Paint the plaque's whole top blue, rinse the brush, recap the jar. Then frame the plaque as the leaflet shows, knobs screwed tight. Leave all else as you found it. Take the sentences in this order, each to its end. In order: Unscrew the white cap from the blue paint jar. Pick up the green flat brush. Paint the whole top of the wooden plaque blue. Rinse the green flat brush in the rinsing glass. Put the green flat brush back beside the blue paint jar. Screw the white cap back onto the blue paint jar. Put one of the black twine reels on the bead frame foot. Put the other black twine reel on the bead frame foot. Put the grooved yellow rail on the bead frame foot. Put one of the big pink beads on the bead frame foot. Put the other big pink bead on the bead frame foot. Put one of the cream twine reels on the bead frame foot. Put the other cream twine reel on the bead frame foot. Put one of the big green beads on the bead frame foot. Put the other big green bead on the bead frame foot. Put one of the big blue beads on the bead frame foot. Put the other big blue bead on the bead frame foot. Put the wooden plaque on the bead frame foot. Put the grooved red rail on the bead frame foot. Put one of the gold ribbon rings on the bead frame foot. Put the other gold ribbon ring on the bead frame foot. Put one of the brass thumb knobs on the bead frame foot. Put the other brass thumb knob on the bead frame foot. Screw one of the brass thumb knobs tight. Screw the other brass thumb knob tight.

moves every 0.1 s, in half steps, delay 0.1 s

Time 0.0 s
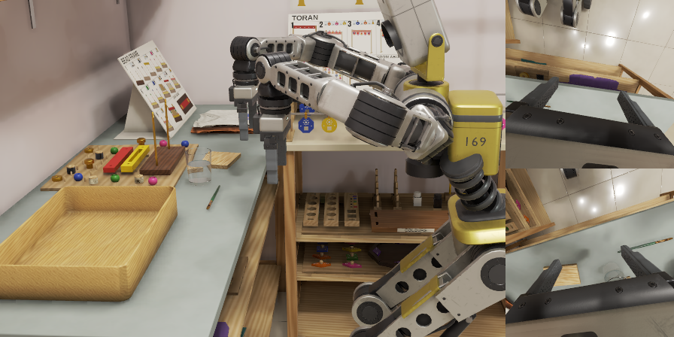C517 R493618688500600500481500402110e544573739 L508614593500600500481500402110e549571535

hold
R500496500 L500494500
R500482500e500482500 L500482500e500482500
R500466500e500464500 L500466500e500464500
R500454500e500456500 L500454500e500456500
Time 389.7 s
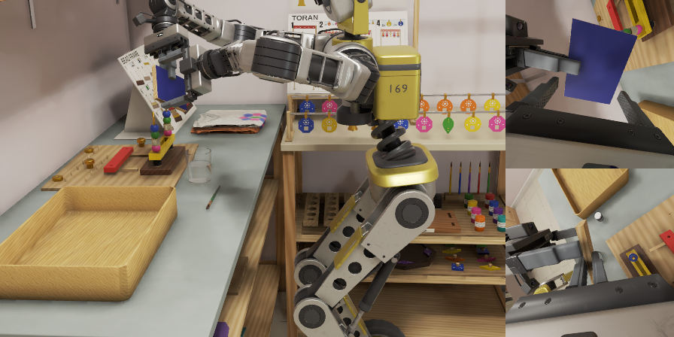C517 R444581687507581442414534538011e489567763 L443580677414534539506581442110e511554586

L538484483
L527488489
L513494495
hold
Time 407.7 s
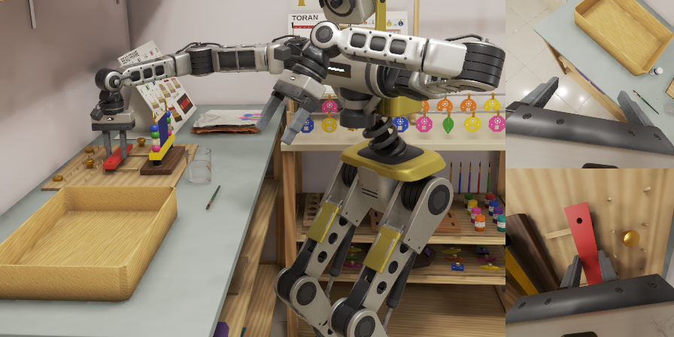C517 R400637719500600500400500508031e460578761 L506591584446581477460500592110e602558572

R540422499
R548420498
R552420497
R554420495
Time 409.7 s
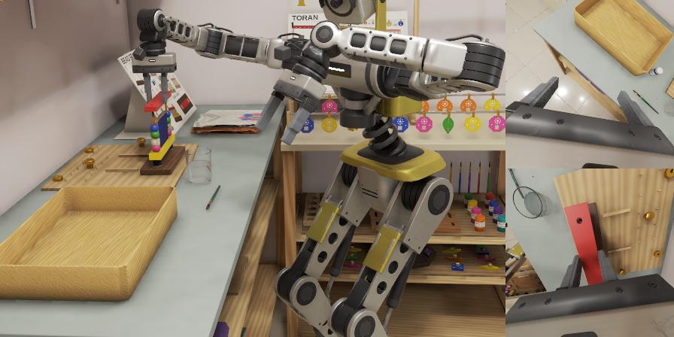C517 R432601716500600500400500508031e467570775 L506591584446581477460500592110e602558572

R500514500
R500520500
R499522501
R497526500
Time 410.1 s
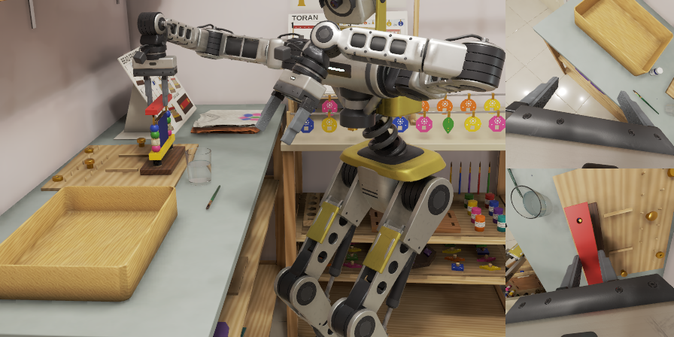C517 R432605716500600500400500508031e467571775 L506591584446581477460500592110e602558572

R499528499
R500528500
R500528500
R499512499e500496500
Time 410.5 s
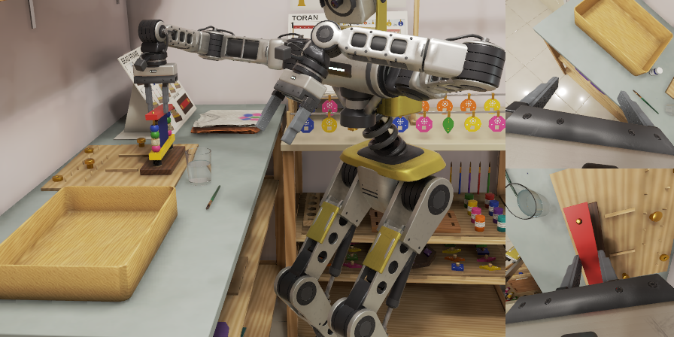C517 R432610716500600501400500508031e467572776 L506591584446581477460500592110e602558572

hold
hold
hold
R499502499497500500519
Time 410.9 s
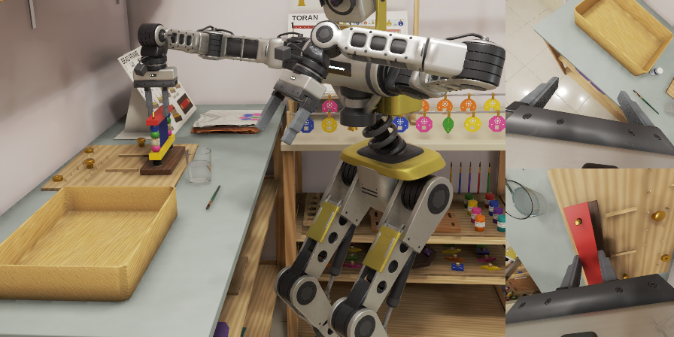C517 R432611716500600501400500508031e467572776 L506591584446581477460500592110e602558572

hold
hold
hold
hold
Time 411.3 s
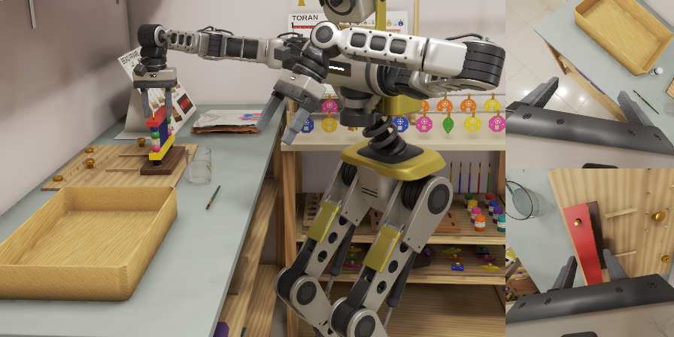C517 R432611716500600500400500508050e467572776 L506591584446581477460500592110e602558572

hold
R500480500
R497462503
R485452510499508504500
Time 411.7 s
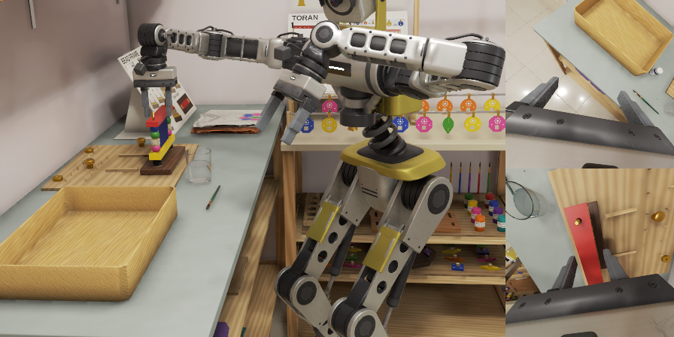C517 R431608716500600500400500508050e467571776 L506591584446581477460500592110e602558572

R467454521499518507500
R450472533496526510500
R439492539495532511500
R436502542495534514500
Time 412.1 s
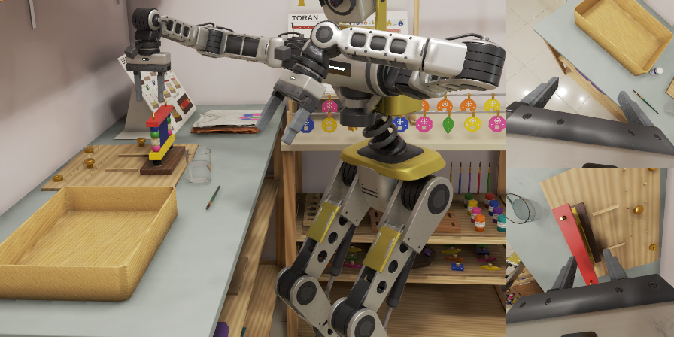C517 R423600721494600498403494523050e468570777 L506591584446581477460500592110e602558572

R436506542495534514500
R439512542493534513500
R442522539492534514497
R445532536489532515500
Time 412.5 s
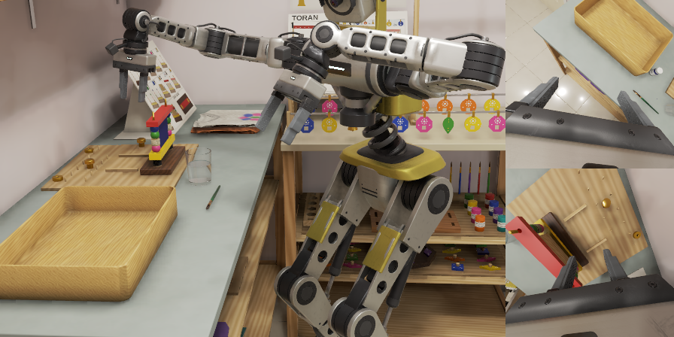C517 R409602731483599496414487549050e469571779 L506591584446581477460500592110e602558572

R446538534489532515500
R446540534491534513500
R449542534489532512500
R449544534488532513500
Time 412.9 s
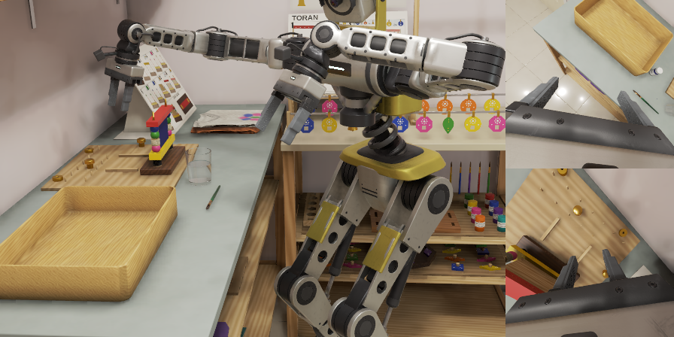C517 R397611738472596494430484570047e471574781 L506591584446581477460500592110e602558572

R449544534488532513500
R446544534485532513500
R447542533483532512500
R449542534483530512500
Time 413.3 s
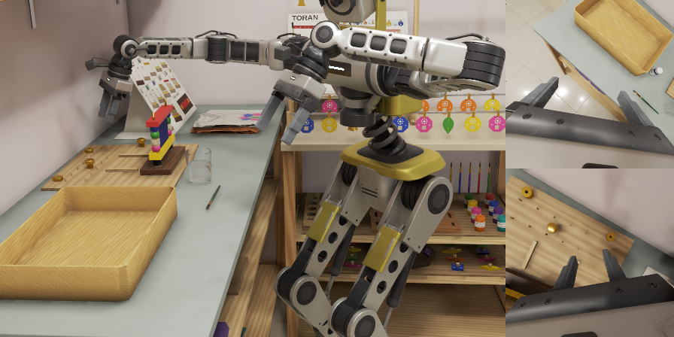C517 R385621746462592492451487586047e471576782 L506591584446581477460500592110e602558572

R447542533482530513500
R449540531483530512500e491506489
R454536528485526510500
R463526522486520509500
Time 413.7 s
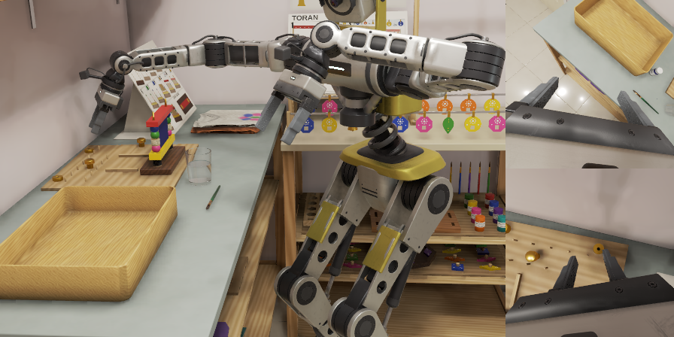C517 R374630754452587491473495596047e469579779 L506591584446581477460500592110e602558572

R475520515492514506500
R488510507496508504500
hold
hold
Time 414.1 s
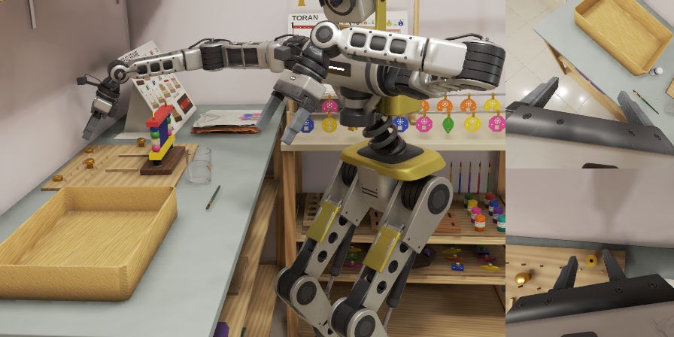C517 R369634757448585491483500598047e468580778 L506591584446581477460500592110e602558572

hold
R501512499
R501522499
R501532499
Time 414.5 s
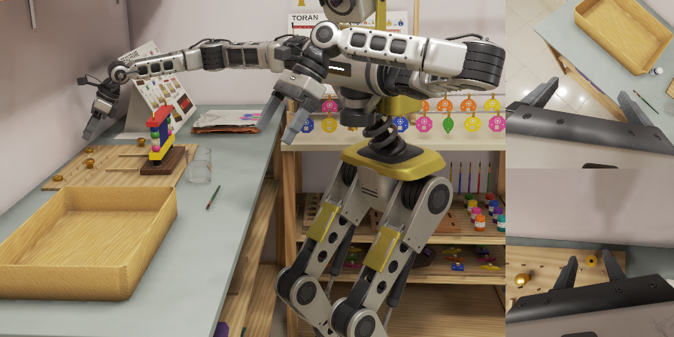C517 R370635757448585491482500598047e468581778 L506591584446581477460500592110e602558572

R501536499
R501534499
R500526500
R500514500
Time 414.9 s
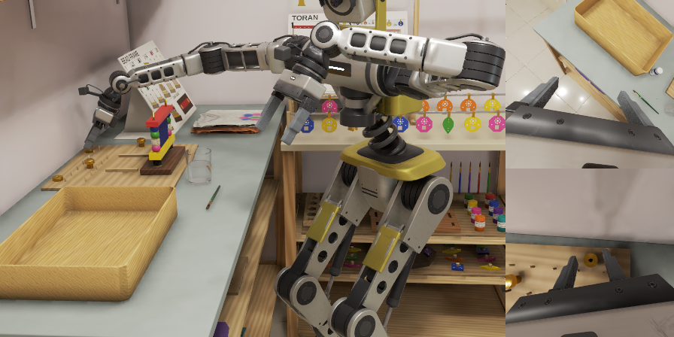C517 R370643756448585491482500598047e468583777 L506591584446581477460500592110e602558572

hold
hold
R500500500500500500460
R500500500500500500460
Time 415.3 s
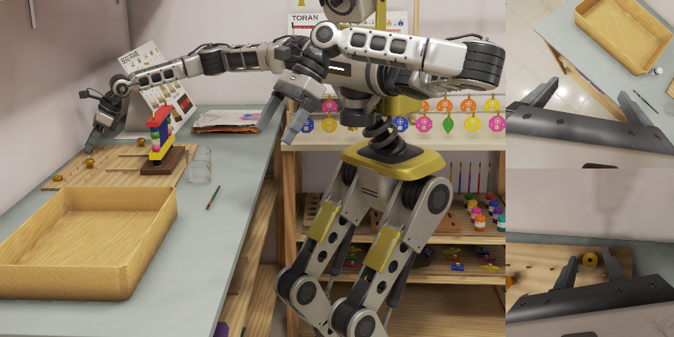C517 R370644756448585491482500598044e468583777 L506591584446581477460500592110e602558572

R500500500500500500472
hold
hold
hold
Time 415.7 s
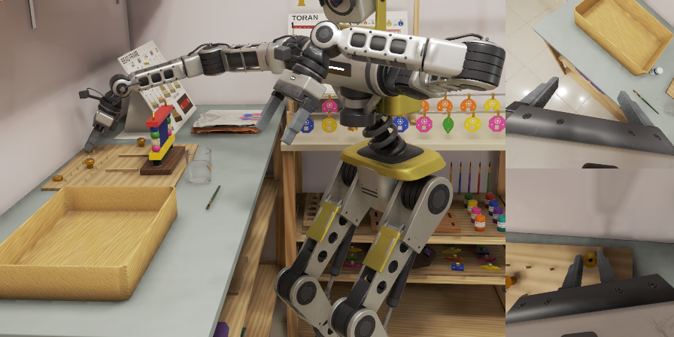C517 R370644756448585491482500598027e468583777 L506591584446581477460500592110e602558572

R500482500
R504462498
R522444494500498500500
R545436484501494499500
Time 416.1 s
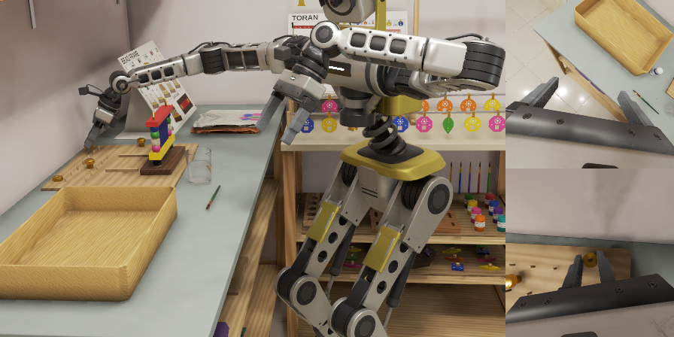C517 R371638756448585490482500598027e470580780 L506591584446581477460500592110e602558572

R567436478501490499500
R580444473499488499500
R584446472499488499500
R584448469499488499500
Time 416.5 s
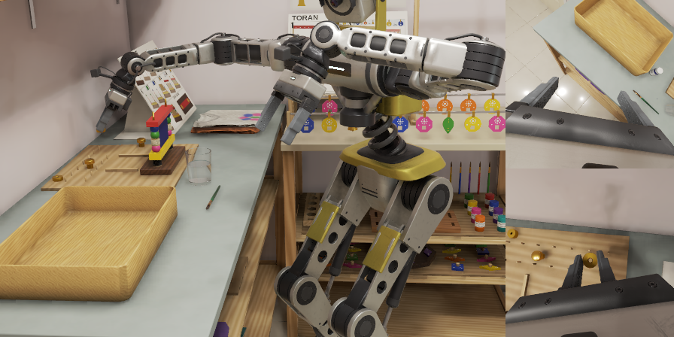C517 R386624751448585487475500597027e480576792 L506591584446581477460500592110e602558572

R584448469499488499500
R585448470501488499500
R585446470501488499500
R585448470499488499500
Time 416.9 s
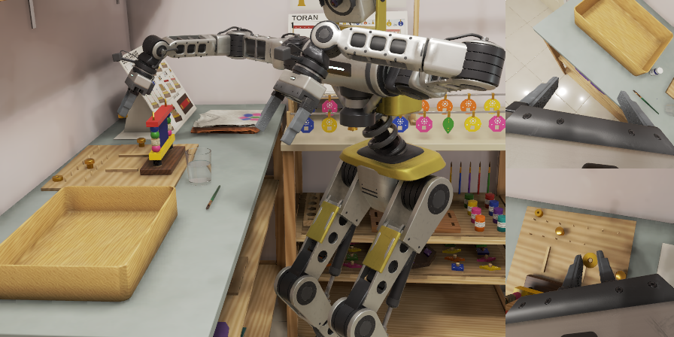C517 R405613744449585483467499594027e490574799 L506591584446581477460500592110e602558572

R582450470499488499500e529502519
R575454472500490497500e520506513
R559464478500492497500e514504508
R541476486500494500500e509502505
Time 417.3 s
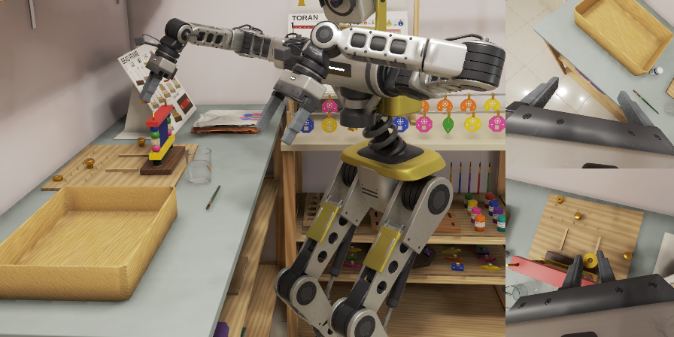C517 R422602738451585479460500592027e496575802 L506591584446581477460500592110e602558572

R521488492
R506496497499498499500
hold
hold
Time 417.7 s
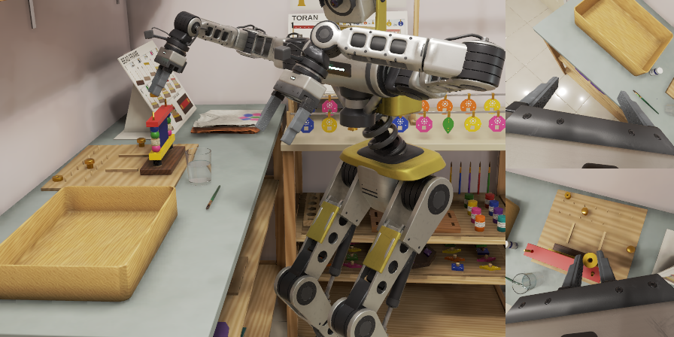C517 R426599737452585477458500591027e496575802 L506591584446581477460500592110e602558572

R516500504
R530502509
R531506510
R526510508
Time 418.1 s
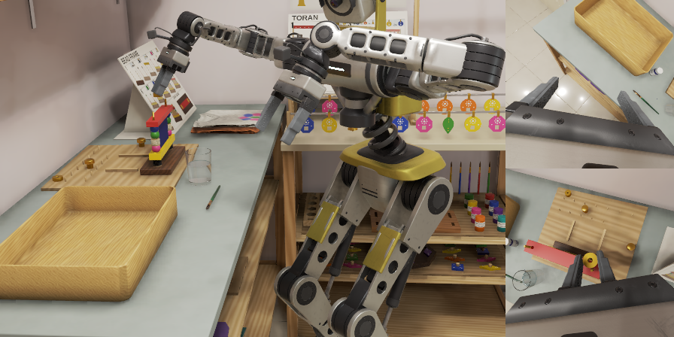C517 R430600738452585477458500591027e501575804 L506591584446581477460500592110e602558572

R516518504
R506522503
R500528500
R500528500
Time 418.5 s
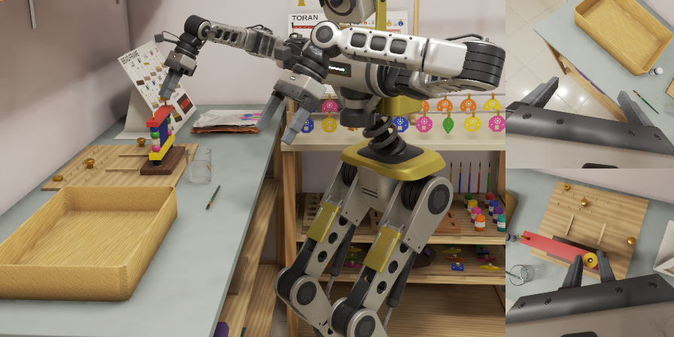C517 R433604739452585477458500591027e504575806 L506591584446581477460500592110e602558572

R500518500
hold
hold
hold
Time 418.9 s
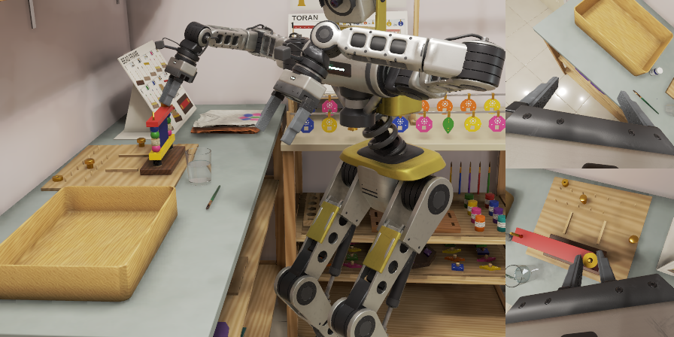C517 R433607739452585477458500591027e505575806 L506591584446581477460500592110e602558572

R500500500500500500518
hold
hold
hold
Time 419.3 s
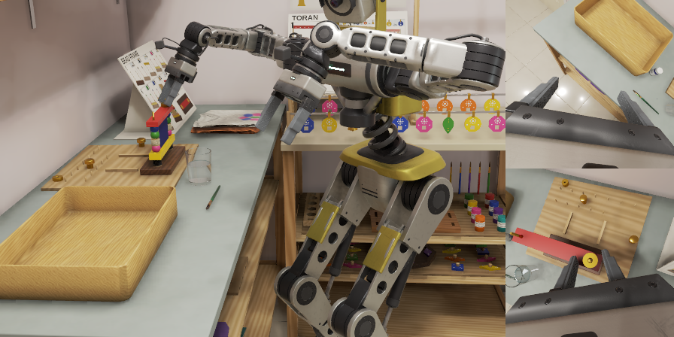C517 R433607739452585477458500591045e505575806 L506591584446581477460500592110e602558572

hold
hold
R500482500
R496466499
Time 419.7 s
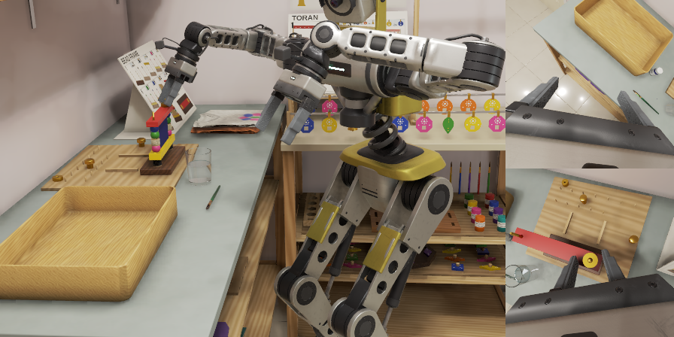C517 R433607739452585477458500591045e504575806 L506591584446581477460500592110e602558572

R477470484500502500500
R454486468500506500500
R435512456501508499500
R425532449500508500500
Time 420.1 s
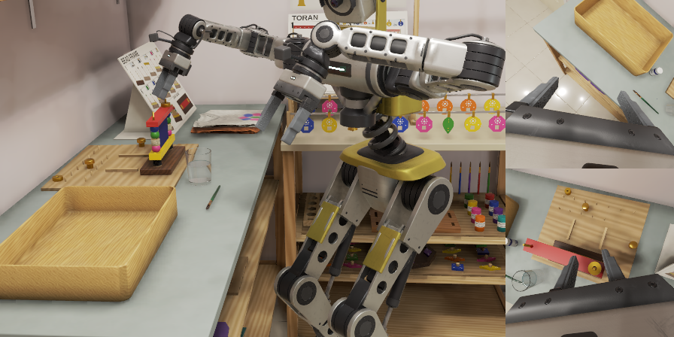C517 R425602734451585479460500592045e492574800 L506591584446581477460500592110e602558572

R422540446500508500500
R423540447501508501500
R425540446500508503500
R422540446499508501500e438506437
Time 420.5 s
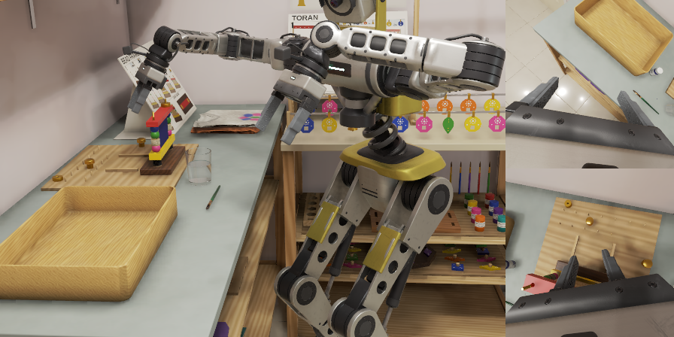C517 R408610722451585482466500594045e476576788 L506591584446581477460500592110e602558572

R422542446500510500500e443506433
R422540446500510503500e448510427
R422540446500508503500e454512424
R422540449500508500500
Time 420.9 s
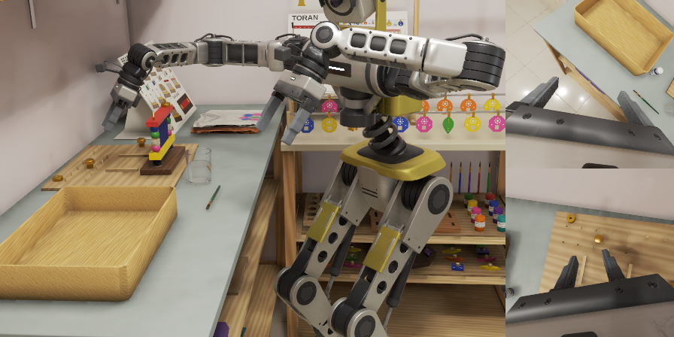C517 R389621709449585486473500596045e464578771 L506591584446581477460500592110e602558572

R422538449501508501500
R423538447500508503500
R429538450500508503500
R433534454500508503500
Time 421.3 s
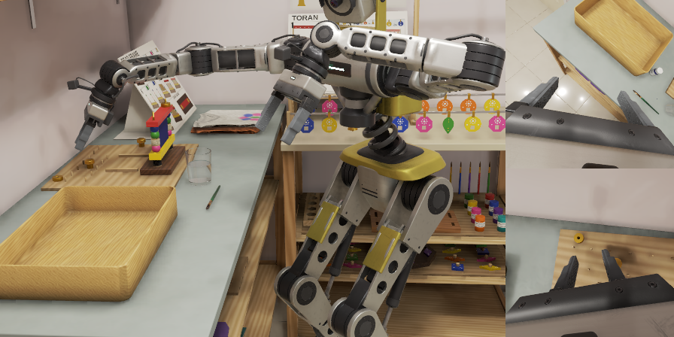C517 R374628699449585489478500598045e457581749 L506591584446581477460500592110e602558572

R445526465499506501500
R461518474499504501500
R477510487
hold
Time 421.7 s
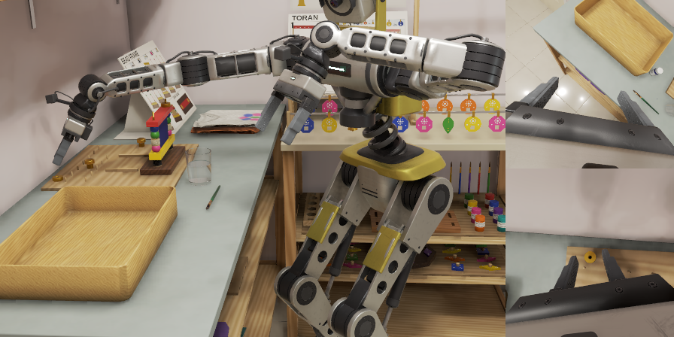C517 R364634691448585490482501598045e456583730 L506591584446581477460500592110e602558572

R496500502501500501500
R499500501
hold
R500508503
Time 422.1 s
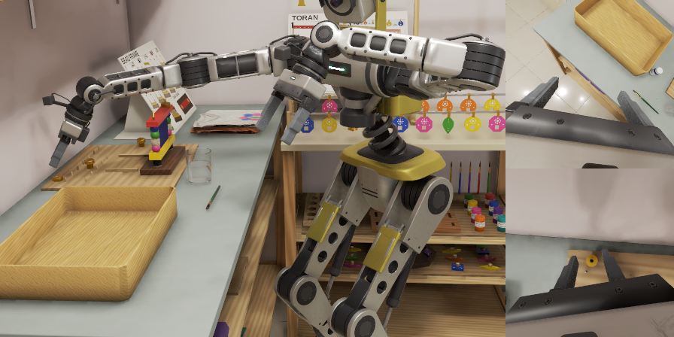C517 R363634691448585491482500598045e456583729 L506591584446581477460500592110e602558572

R500520503
R499530501
R500534500
R501534499
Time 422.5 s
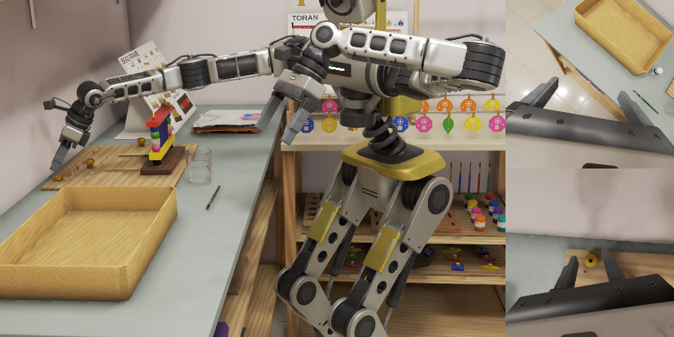C517 R363640692448585491482500598045e456586728 L506591584446581477460500592110e602558572

R500528500
R500516500
hold
hold
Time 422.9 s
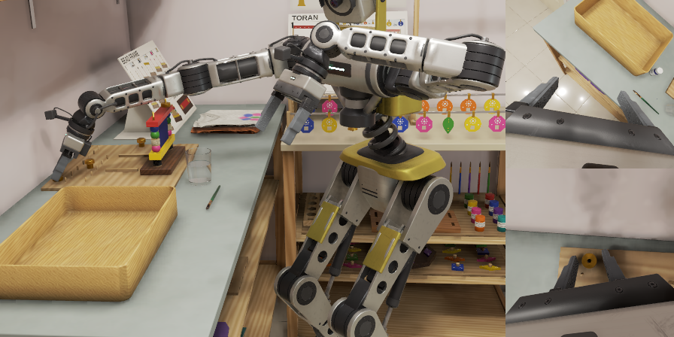C517 R363644692448585491482500598045e457588727 L506591584446581477460500592110e602558572

R500500500500500500460
R500500500500500500460
R500500500500500500465
hold
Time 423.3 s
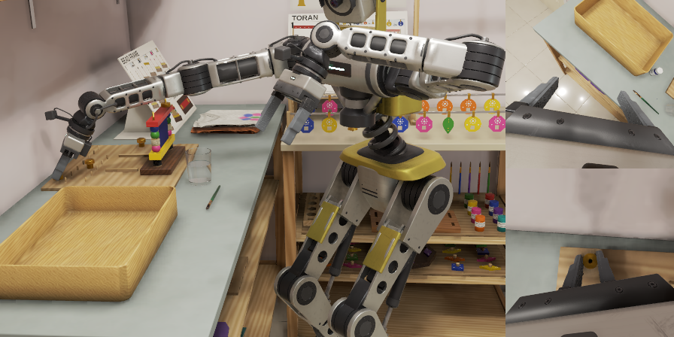C517 R363644692448585491482500598025e457588727 L506591584446581477460500592110e602558572

hold
hold
R500482500
R503462500
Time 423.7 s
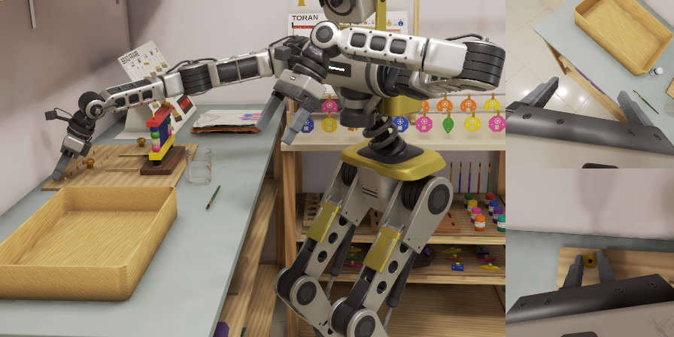C517 R363644692448585491482500598025e457587728 L506591584446581477460500592110e602558572

R519450504
R534448505
R550448508
R573446510
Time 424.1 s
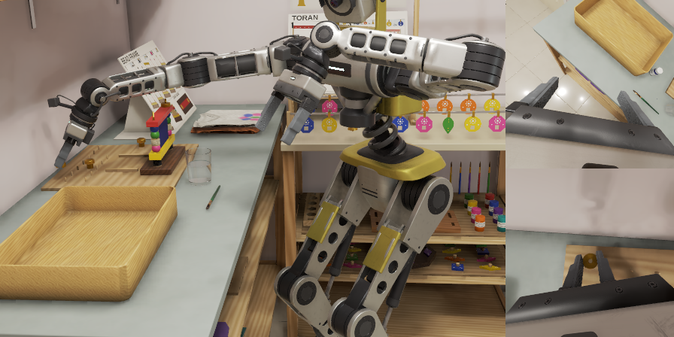C517 R368632692447585491482500598025e456582742 L506591584446581477460500592110e602558572

R587446513
R590446513
R590448513
R590448513
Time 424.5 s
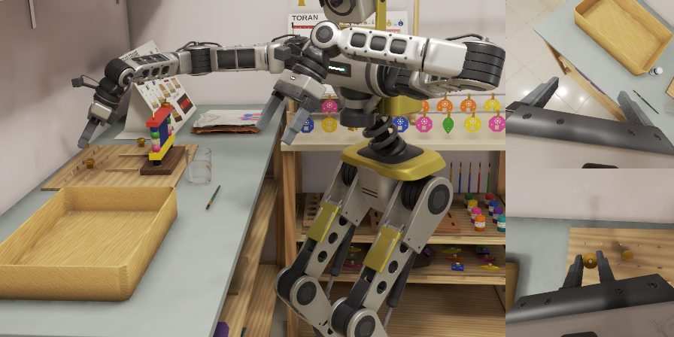C517 R387620695447584491482500598025e459577760 L506591584446581477460500592110e602558572

R590448513
R588446511
R587448513
R585450511e517478532
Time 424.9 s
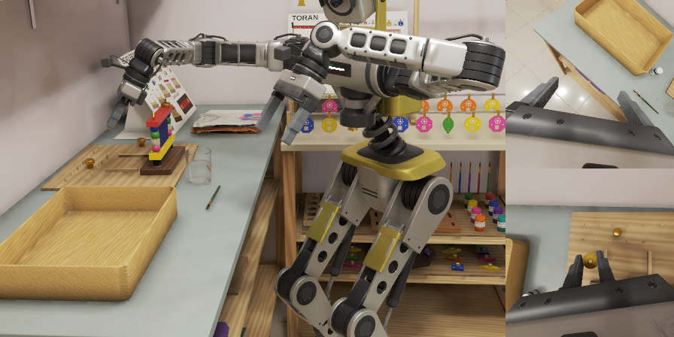C517 R409607698447584491482500598025e463574769 L506591584446581477460500592110e602558572

R573456510
R554468507
R533480503
R514492502
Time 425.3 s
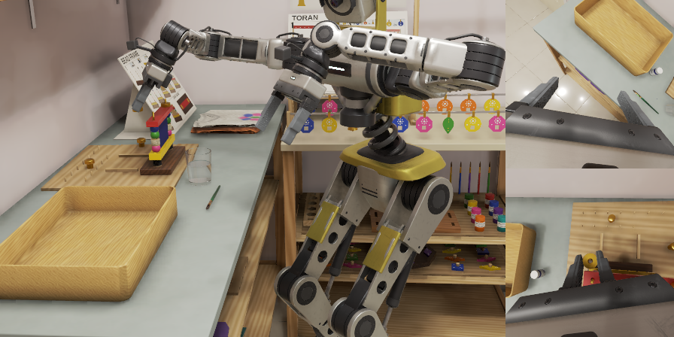C517 R421600699447585491482500598025e465571773 L506591584446581477460500592110e602558572

R503498500
hold
hold
R517500499
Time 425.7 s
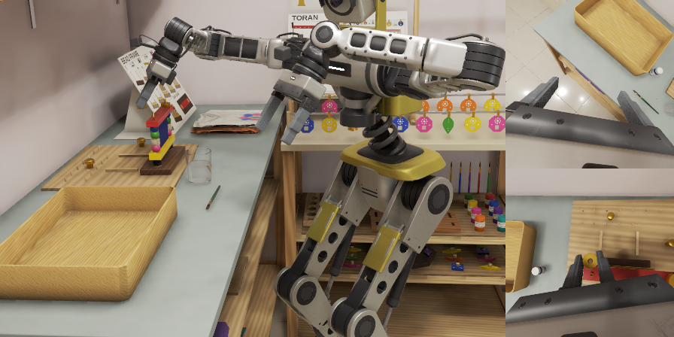C517 R422599700448585491482500598025e465571773 L506591584446581477460500592110e602558572

R531500499
R533504500
R524510501
R513518501
